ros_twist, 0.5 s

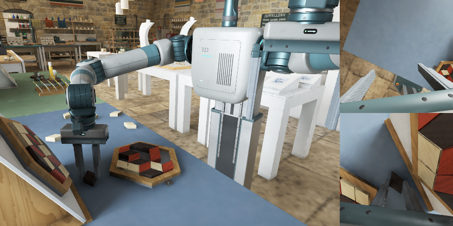R 656 -123 27, 0 -1 -100, 67 -74 0, 38. L 506 381 315, 0 0 -100, 40 -92 0, 128. Base. Camera 956 476 458, -71 -62 -33, -66 75 2

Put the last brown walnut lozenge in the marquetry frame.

right_twist: {linear: {x: -0.015, y: 0.008, z: 0.055}, angular: {x: 0.01, y: -0.01, z: 0.12}}
right_gripper: {position: 0.035}
left_twist: {linear: {x: 0.000, y: 0.000, z: 0.000}, angular: {x: 0.00, y: 0.00, z: 0.00}}
left_gripper: {position: 0.128}
cmd_vel: {linear: {x: 0.000, y: 0.000}, angular: {z: 0.000}}
